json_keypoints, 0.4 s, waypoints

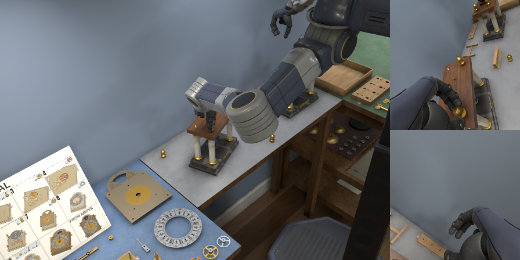R 443 -281 1134, 0 -1 -100, 98 -18 1, 28, tips 15 25 125, 24 68 125, 6 68 125, -10 40 66, -21 39 59. L 422 259 1038, 0 0 -100, -52 85 0, 19, tips 15 -30 124, 24 -64 125, 6 -64 125, -10 -43 61, -21 -40 54. Base. Camera -210 1108 1889, 49 -60 -63, -80 -59 -7
{"right": {"points": [442.7, -280.4, 1253.6, 419.8, -276.8, 1133.5, 466.7, -285.4, 1133.7], "thumb": [14.7, 25.4, 124.7], "index": [23.7, 67.9, 125.4], "middle": [6.2, 68.1, 125.2], "ring": [-9.8, 40.2, 65.8], "little": [-21.3, 39.2, 59.2]}, "left": {"points": [421.9, 259.0, 1158.4, 411.6, 276.0, 1038.4, 432.2, 242.5, 1038.4], "thumb": [15.0, -29.6, 124.3], "index": [23.7, -63.7, 124.9], "middle": [5.7, -64.1, 125.0], "ring": [-10.0, -42.9, 60.6], "little": [-21.5, -39.7, 54.1]}, "base": [0.0, 0.0, 0.000]}

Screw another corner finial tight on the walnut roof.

{"right": {"points": [443.6, -280.2, 1253.5, 420.7, -276.9, 1133.4, 467.6, -285.6, 1133.7], "thumb": [14.6, 25.5, 124.7], "index": [23.7, 68.0, 125.4], "middle": [5.7, 68.4, 125.1], "ring": [-9.8, 40.2, 66.1], "little": [-21.0, 39.1, 59.2]}, "left": {"points": [421.0, 258.6, 1158.4, 403.6, 268.4, 1038.5, 437.0, 247.6, 1038.4], "thumb": [15.2, -29.8, 124.3], "index": [23.7, -64.0, 124.9], "middle": [5.7, -64.1, 124.9], "ring": [-10.0, -41.9, 62.2], "little": [-21.0, -38.9, 56.5]}, "base": [-0.1, -0.7, 0.000]}
